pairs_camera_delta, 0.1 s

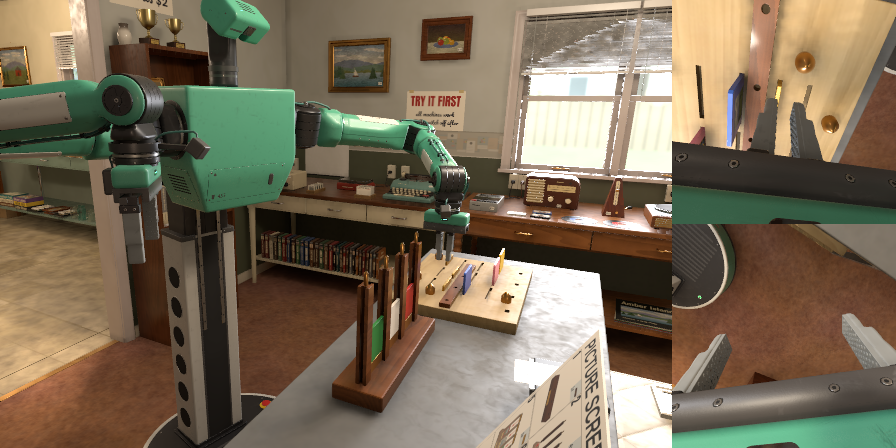R -290 28 702, -1 97 25, 20 25 -95, 110. L 291 86 1250, -2 97 25, -89 -13 44, 14. Base. Camera 527, 1 -97 -25

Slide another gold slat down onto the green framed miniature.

R: position x=+0 y=+0 z=+0 | L: position x=+18 y=+21 z=+36 rotation rx=+0.1 ry=+0.0 rz=-0.2 | base forward=+0 left=+0 turn_left=+0.0
